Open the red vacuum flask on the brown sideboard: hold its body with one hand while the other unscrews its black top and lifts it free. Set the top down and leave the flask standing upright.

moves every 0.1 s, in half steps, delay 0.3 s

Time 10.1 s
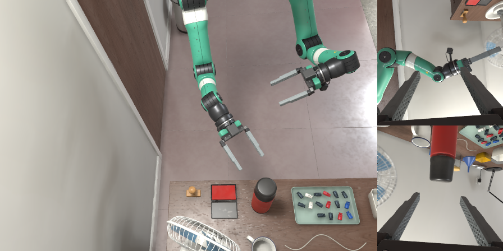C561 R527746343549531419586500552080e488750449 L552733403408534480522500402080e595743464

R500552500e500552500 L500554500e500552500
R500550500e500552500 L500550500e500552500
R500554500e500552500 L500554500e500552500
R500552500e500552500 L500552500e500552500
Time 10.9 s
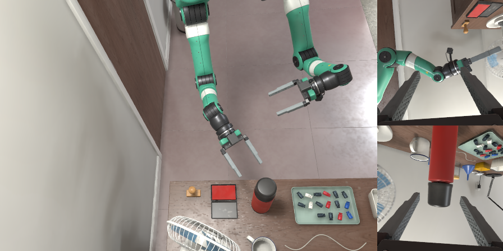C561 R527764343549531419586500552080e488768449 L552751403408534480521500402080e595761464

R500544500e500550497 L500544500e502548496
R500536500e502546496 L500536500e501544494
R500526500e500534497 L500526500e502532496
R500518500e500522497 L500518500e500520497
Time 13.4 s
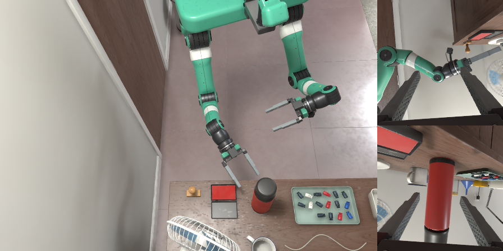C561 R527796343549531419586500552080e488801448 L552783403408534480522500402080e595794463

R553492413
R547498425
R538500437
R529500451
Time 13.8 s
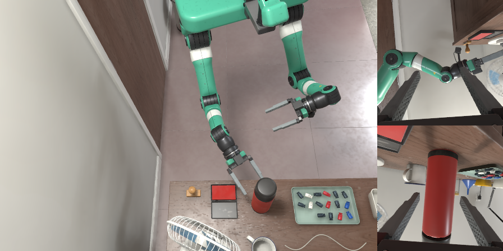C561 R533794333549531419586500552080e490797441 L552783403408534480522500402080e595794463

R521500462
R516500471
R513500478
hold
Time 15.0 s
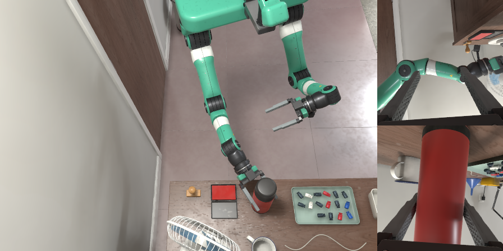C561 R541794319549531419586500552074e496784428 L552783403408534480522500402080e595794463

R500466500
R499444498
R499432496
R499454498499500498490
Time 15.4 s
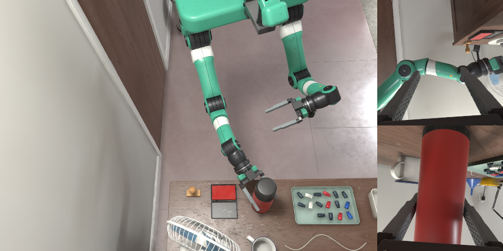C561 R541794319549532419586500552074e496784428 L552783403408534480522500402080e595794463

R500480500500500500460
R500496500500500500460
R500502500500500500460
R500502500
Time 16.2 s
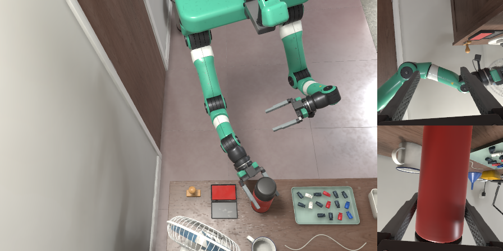C561 R541784319549531419586500552076e497782426 L552783403408534480522500402080e595794463

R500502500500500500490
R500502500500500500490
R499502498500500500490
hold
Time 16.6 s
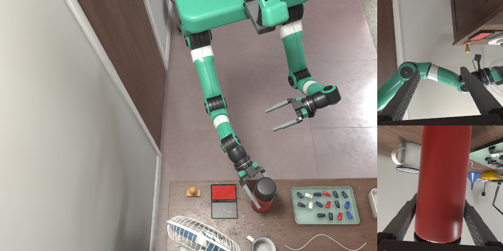C561 R542784319549531419586500552073e497782426 L552783403408534480522500402080e595794463

R499500498500500500510
hold
R500498500500500500500
hold
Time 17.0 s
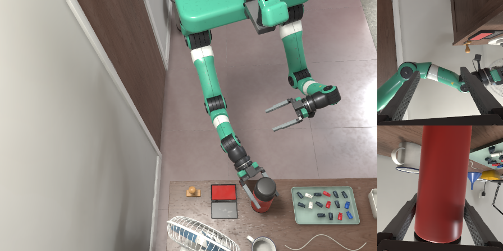C561 R541784319549531419586500552079e497782426 L552783403408534480522500402080e595794463

R501510502
R500526503
R500542503
R498544504
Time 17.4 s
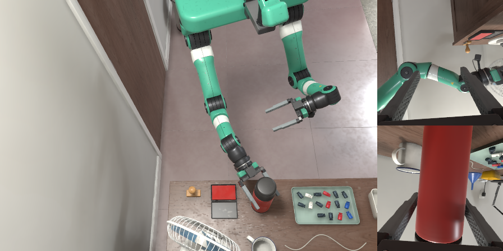C561 R541784319549531419586500552080e497782426 L552783403408534480522500402080e595794463

R497538502
R498532501
R498522501
hold
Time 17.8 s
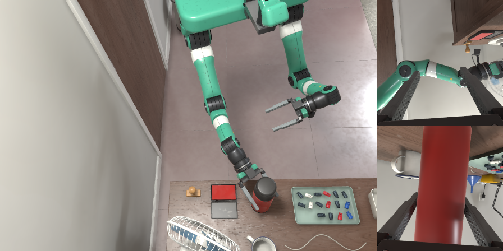C561 R541791319549531419586500552080e496783427 L552783403408534480522500402080e595794463

R500504500
hold
R500500500502500499460
R500500500502500499460
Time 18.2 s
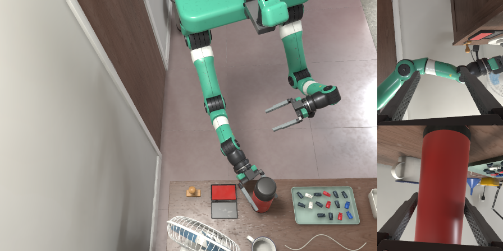C561 R541794320549531419586500552080e496785428 L552783403408534480522500402080e595794463

R500500500500500500460
R500500500500500500460
R500500500500500500490
R499500498500500500490
R499490498500500500490
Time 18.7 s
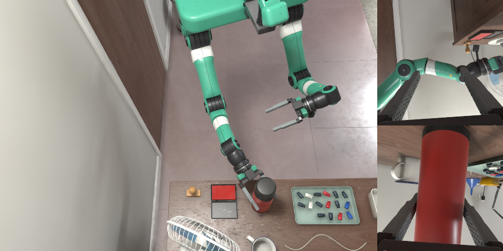C561 R541794320549531419586499552074e496785428 L552783403408534480522500402080e595794463

R499474498
R499454498
R499434498
R500436497
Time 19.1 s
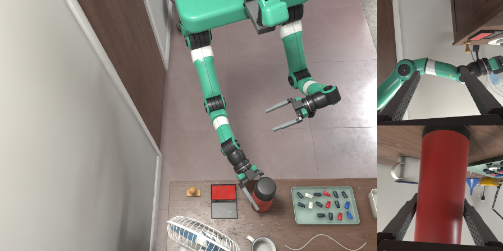C561 R541794320549531419586500552074e496785428 L552783403408534480522500402080e595794463

hold
hold
hold
hold
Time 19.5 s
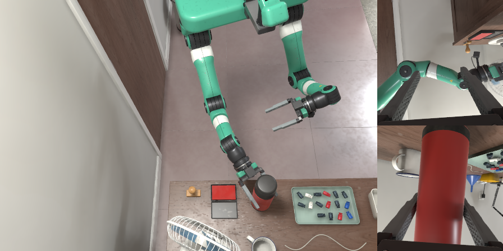C561 R541786320549532419586499552074e496783427 L552783403408534480522500402080e595794463

R499494498
R500494503
R501496522500490500500
R505498546500480500500
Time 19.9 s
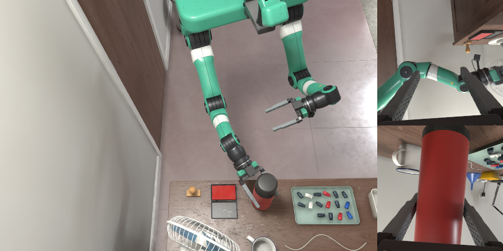C561 R541785320549531419586499552074e497782426 L552783404408534480522500402080e595794463

R507498572500468500500
R507498590500460500500
R508498598499454498500
R506498602499452498500
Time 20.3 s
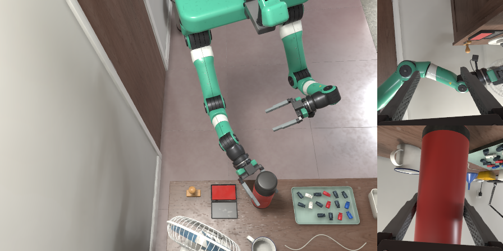C561 R541784323553531421583499556074e495784428 L552783403408534480522500402080e595794463

R508498604499452498500
R508500604500452500500
R508506604500454500500
R505512604500454500500
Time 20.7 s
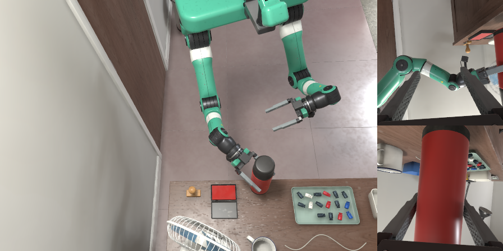C561 R542785339571531436567499574074e490790433 L552783403408534480521500402080e595794463

R505524601499454498500
R504536596499452498500
R504550589500452500500
R503560585500452500500
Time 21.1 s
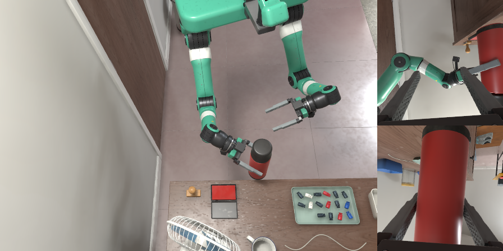C561 R544786357585531458545499589074e486794436 L552783403408534480521500402080e595794463

R500568580500452500500
R501570579500452500500
R500570577501454502500
R500568577501454502500
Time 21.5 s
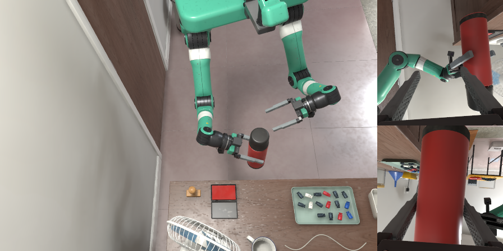C561 R544794373594531482519500598074e484796439 L552783403408534480521500402080e595794463

R497568577501454502500
R497568577502454499500
R496570575500454500500
R495566571500456500500
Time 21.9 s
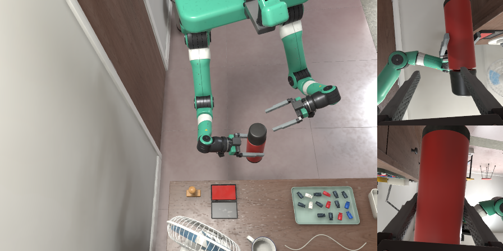C561 R545806386595531508491500600074e483796440 L552783403408534480522500402080e595794463

R497544550501468502500
R496520525
hold
hold
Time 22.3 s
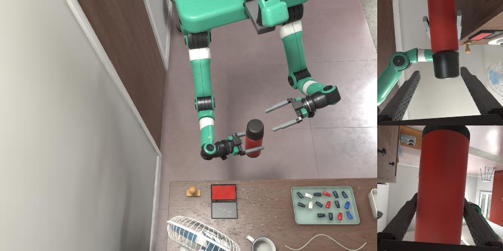C561 R544818400589530534465500593074e485794437 L552783403408534480522500402080e595794463

hold
hold
hold
R499496496
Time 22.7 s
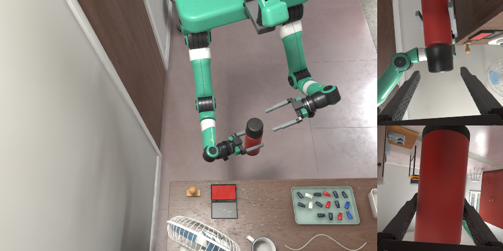C561 R544821403586530540458499591074e485793436 L552783403408534480522500402080e595794463

R498496497
hold
R498496497
hold
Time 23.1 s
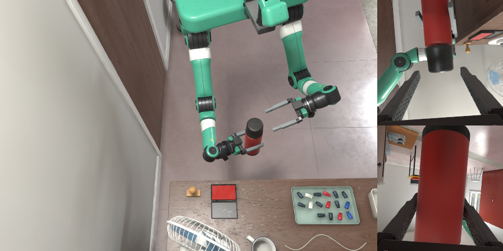C561 R544821403586530540458499591074e485793436 L552783403408534480522500402080e595794463

hold
R499496498499500498500 L478508487500516500500
L455516476502532499500
L435520473502542499500
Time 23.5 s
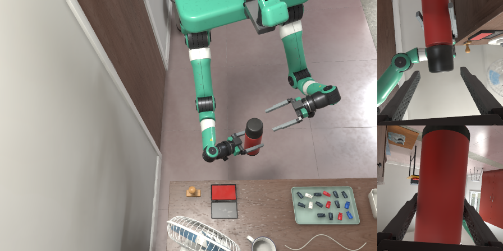C561 R543821403586530540458499591074e485793436 L552783403408534480522500402080e595794463

R499496496 L434520482499542498500
L440518493499538498500
L446518501499534498500
L452514503500528500500
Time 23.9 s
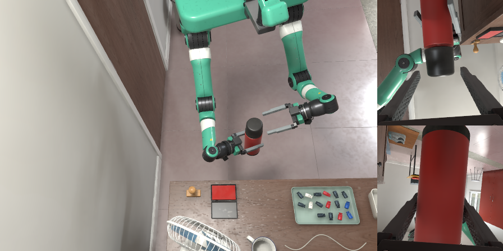C561 R543821403587530540458500591074e485793436 L546785401406534494507501400080e593789456

L458514507500520500500
L463512507500512500500
L469510505
L480506503
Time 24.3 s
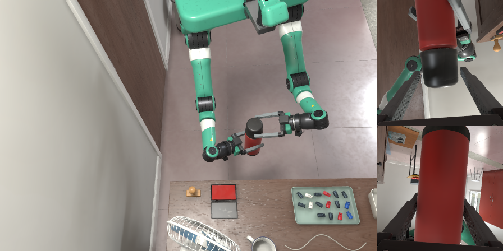C561 R544821403587530540458500591074e485793436 L536788400407534514485500401080e588781448

hold
hold
hold
L502500499500500500460
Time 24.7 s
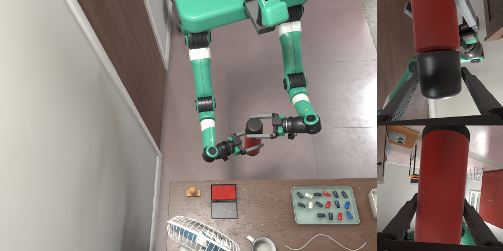C561 R544821403587530540458500591074e485793436 L530790401408534519480500402080e585780447

L502500499500500500460
L502500499500500500460
L500500500500500500460
R500496497500502500500 L499500498500496500490
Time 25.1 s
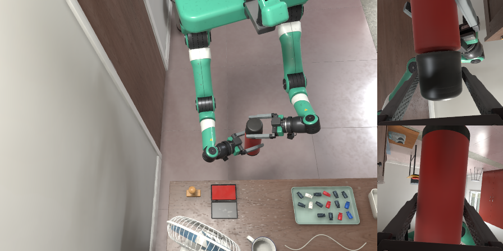C561 R544821403587530540458500591074e485793436 L530790401408534519480500402080e584780447

R501498494500520500500 L500500493500480500490
R503498488500542500500 L499500486500460500490
R506498481500570500500 L500502477500434500500
R503498480500588497500 L501500474500412500500
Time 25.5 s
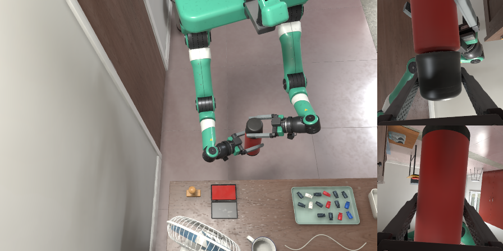C561 R544821403587530540458500591074e485793436 L530790401408534519480500402072e584780447

R500498480500598497500 L505500474500402500500
R497496482499598496500 L509498478500402500500
R493494480498594497500 L513496478498406501500
R490494480496588498500 L516494478498410501500
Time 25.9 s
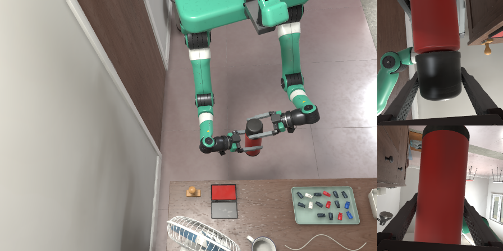C561 R544821400594531513486500599074e483803451 L530790398407535491509500400072e584792458

R486494485496576501500 L515494484497424502500
R487492490496562501500 L512494489497440502500
R490492493496542501500 L507494492498458501500
R494492495494526499500 L502494493497474500510
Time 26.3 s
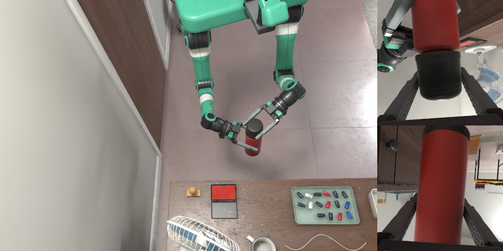C561 R544822397587530461541498591074e483810480 L532790395426536443561500421072e579804478

hold
R497496500497506500500
hold
R499496498500498500500 L500502500500502500500
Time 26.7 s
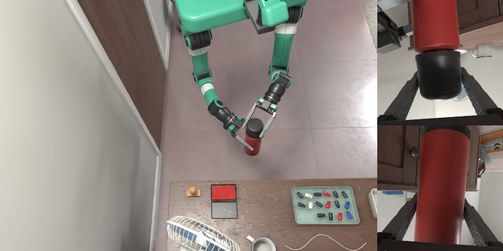C561 R543821395572530437566499575074e481810492 L533790394446535423582500442072e576807486

R503496500500480500500 L497502502500518500500
R506498505500460500500 L494502505500540500500
R510496510500436500500 L489500506500564500500
R510494513498422501500 L487500510500580500500
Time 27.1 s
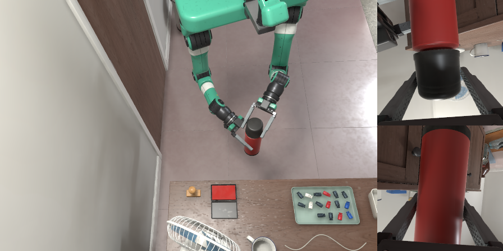C561 R542821395570529435568500573074e480810493 L533790394447534422583500444080e575807487

R506494515498410501500 L488498514500590500500
R503494518498408501500 L490496517500594500500
R500494520500408500500 L494496519500592500500
R497494520500412500500 L496496521500588500500
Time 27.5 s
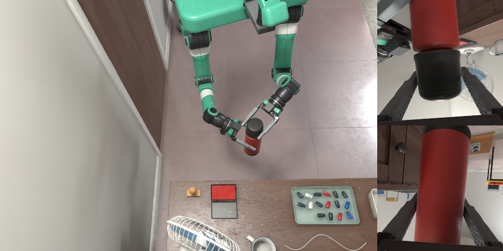C561 R544822397587530460542499591074e483810481 L532790395426535442562500421080e579805479

R496494518500424500500 L499498518500574500500
R494494515500438500500 L500498517500560500500
R496494511498458501500 L501498514502542499500
R496496508500472503500 L501500512502526499460
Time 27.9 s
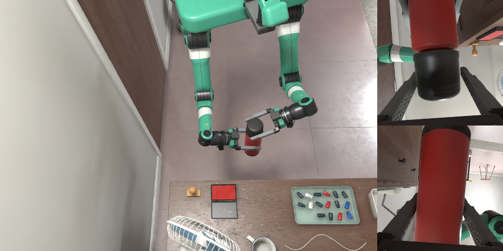C561 R544822400595529510489500599074e483804453 L530790398407534489512500401080e584793459

L500500507502512499460
L500500503500504500460
L500502500500500500490
R500498497500502500500 L500502497500496500490
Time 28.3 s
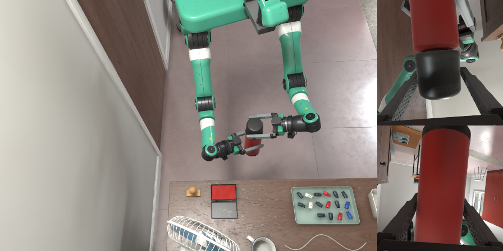C561 R544821402588530538460501592074e485794437 L530789401408534517482500402075e585781448

R502498493500520500500 L498502491502480499490
R503498488500540500500 L498502484500460497500
R505498486500566500500 L498502481500436497500
R502498486500580500500 L501502482500420500500
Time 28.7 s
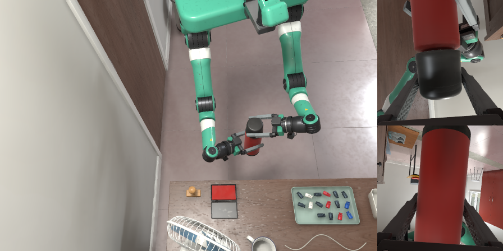C561 R543821403587530540458500591074e485793436 L530790401408534518480500402071e585780447

R500496483499590498500 L506500478498410501500
R497494480499592498500 L509498476498406501500
R494494479498592497500 L512498476498408501500
R491494482498588497500 L514496479498410501500
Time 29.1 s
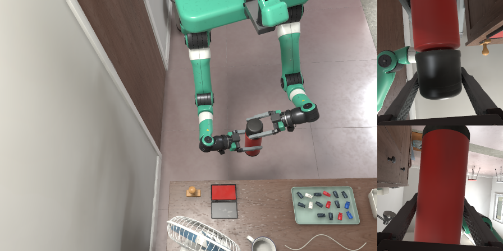C561 R544822400595531511488500599074e483804452 L530790398407535490511501401071e584792459

R486492485497578500500 L515496484497424502500
R487492490497562500500 L513494488497438502500
R488492491496542501500 L508494491497458502500
R492492493496526498500 L504496495497474500510
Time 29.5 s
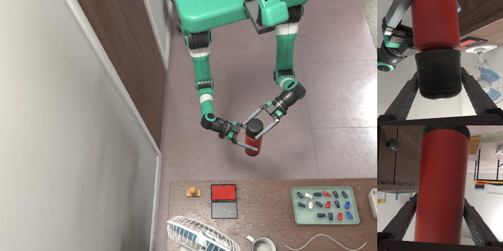C561 R544822397587530461541498591074e483810480 L532790395426536443561500421071e579804478

R495492496 L500496497497486500500
hold
hold
R500496497500498500500 L499500498500504500500
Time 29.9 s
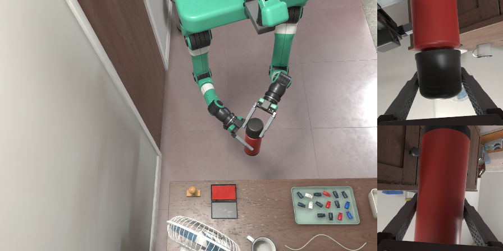C561 R543821395572530437566500575074e480810492 L533789394445535424581501442071e576807486

R503498500501482502500 L496502501500520500500
R506498505501460502500 L492502503500540500500
R510498510500436500500 L490502507500564500500
R510494513497420500500 L490498510500580500500
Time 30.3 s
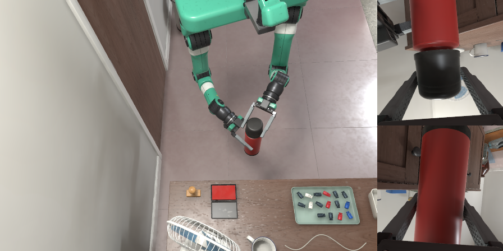C561 R542821395570529435568499574074e480810493 L533789394447534422583500444080e575807487

R508494517497410500500 L490498513500590500500
R503494518497408500500 L490496517500594500500
R500494520498408501500 L493496520500592500500
R497494520500412500500 L496496521500588500500
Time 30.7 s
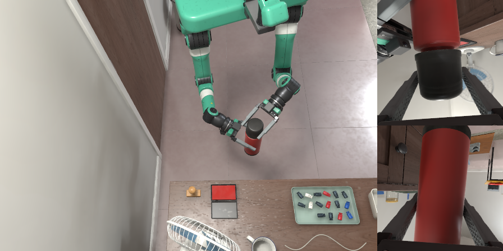C561 R544822397587530460542499591074e483810481 L531790395426535442562500421080e579804478

R495494516501424502500 L499496518500574500500
R495494514500438500500 L499498516500560500500
R496494511498458501500 L501498514500540500500
R496496508498474501500 L501500512500526500460
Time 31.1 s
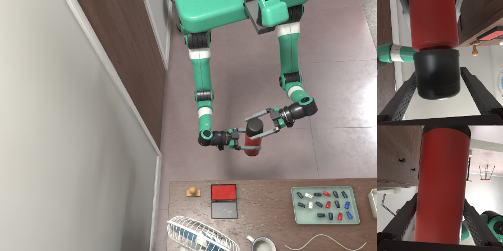C561 R544822400595529510489500599074e483804453 L530790398407535489512500401080e584792459

R498496504501488502500 L502500506502512499460
L500502503502506499460
R500498500500498500500 L500500500502500499460
R499498498 L500502500500500500490
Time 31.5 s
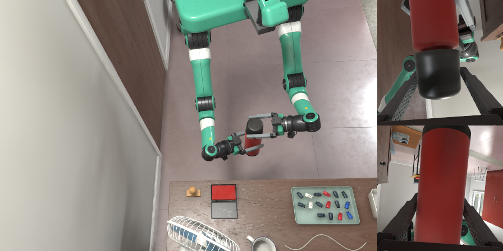C561 R544821402588530538460501592074e485794437 L530789401407534517482499402080e585781448

L500500500500500500490
R500498497498504501500 L500500497500496500490
R502496493500520500500 L498500491500480500500
R504498489500540500500 L499502486502460499500
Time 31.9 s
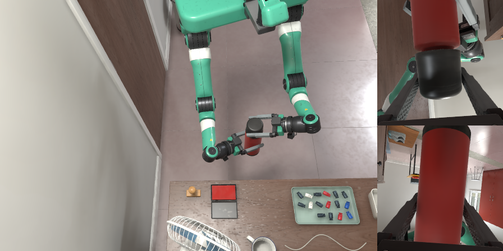C561 R544821403587529540458500591074e485793436 L530789401408534519480500402072e584780447

R505498486500564500500 L498502481500436500500
R502498483500580500500 L502502479500420500500
R500496480499590498500 L505500476500410500500
R497494480499594498500 L509498476498406501500
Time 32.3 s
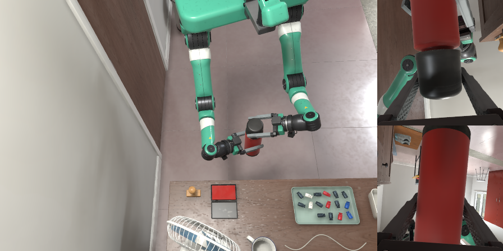C561 R544821402590530532467500594074e484797441 L530789400407534510489500401072e585784450

R493494480499592498500 L510498477498408501500
R490494483497588500500 L514496479498412501500
R489492486497576500500 L514496485498424501500
R489492488497562500500 L513496488497438502500
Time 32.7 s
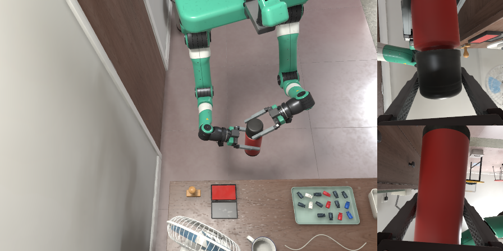C561 R544822398594530485516499599074e483808467 L531790397413536465537500407072e582799468

R491490492496542498500 L507494492497458502500
R494492495496526498500 L502494496497474500500
L499488498
L499484498500494500500
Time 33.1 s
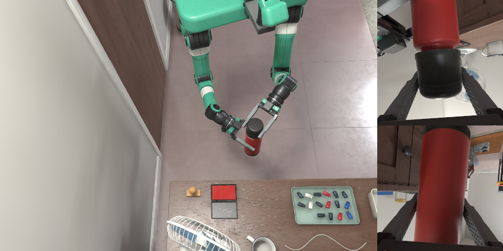C561 R543822396577531444559499581074e482810489 L533789394439535429576500435072e577806483

R499494498 L500486497
hold
hold
L500498500
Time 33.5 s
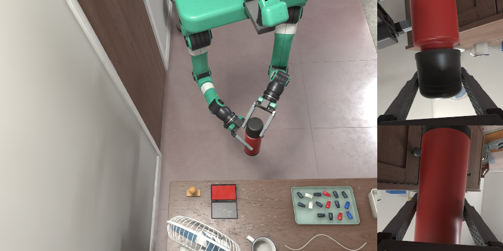C561 R542821395570530435568500573074e480810493 L533788394447535422583500444072e575807485

hold
hold
hold
hold
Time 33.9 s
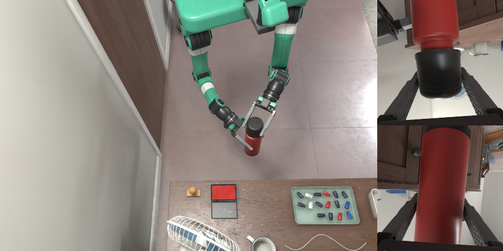C561 R542821395570529435568500573074e480810493 L533787394448534422583500444072e575807485

L499482498
L499462498500502500500
L499438498500508500500
L498426501500514500500
